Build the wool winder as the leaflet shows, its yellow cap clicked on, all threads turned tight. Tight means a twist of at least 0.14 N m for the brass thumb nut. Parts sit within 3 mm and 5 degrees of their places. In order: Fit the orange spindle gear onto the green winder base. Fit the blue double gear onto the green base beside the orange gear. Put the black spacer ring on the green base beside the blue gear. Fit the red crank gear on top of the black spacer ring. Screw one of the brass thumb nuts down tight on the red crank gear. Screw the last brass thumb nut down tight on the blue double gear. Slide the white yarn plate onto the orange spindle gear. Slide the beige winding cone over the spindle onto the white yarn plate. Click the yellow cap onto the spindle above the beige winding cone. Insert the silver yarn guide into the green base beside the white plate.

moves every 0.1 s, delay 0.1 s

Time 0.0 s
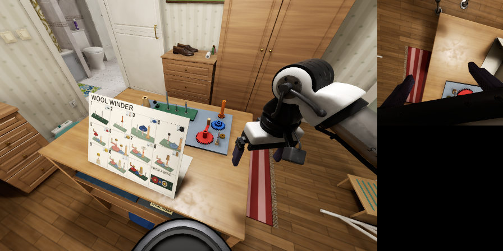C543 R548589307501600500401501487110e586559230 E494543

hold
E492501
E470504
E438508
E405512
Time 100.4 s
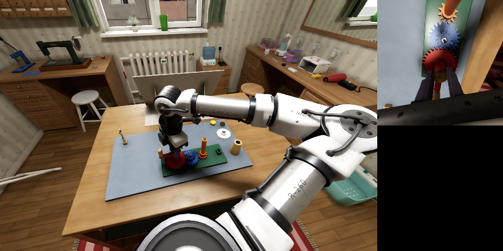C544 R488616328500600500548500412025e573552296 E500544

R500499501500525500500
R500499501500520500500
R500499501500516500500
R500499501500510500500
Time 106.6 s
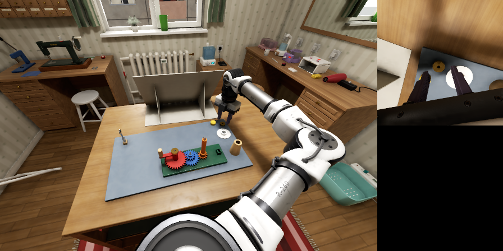C544 R545624388500600501571501429043e575572301 E500544

R500495500
R501513499
R501515500
hold
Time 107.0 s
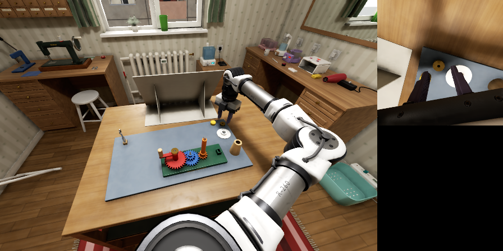C544 R545626388500600501571500429043e575573301 E500544

hold
hold
R500509502
R499518503
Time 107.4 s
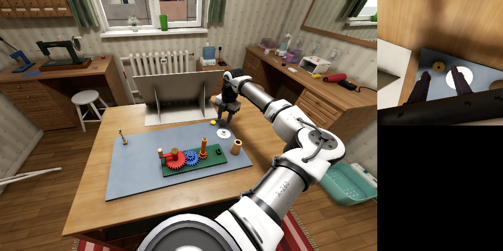C544 R545627388500600501571501429043e575573302 E500544

R499519502
R500513501
R501507500
hold
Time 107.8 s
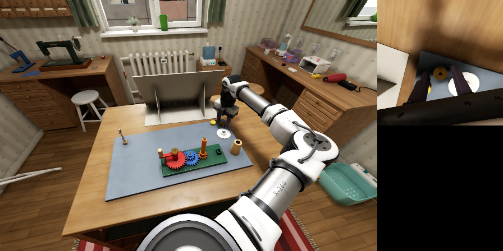C544 R545633389500600501571501429043e574576302 E500544

hold
R500500500500500500460
R500500500500500500460
R500500500499500500460
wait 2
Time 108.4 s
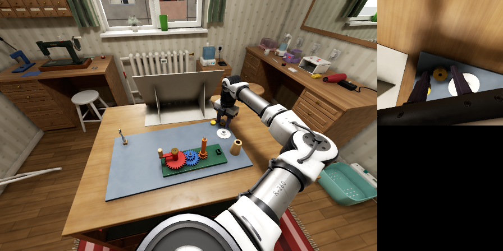C544 R545633389500600500571500429031e574576303 E500544

R500500500501500499469
hold
R500500500500500500500
hold
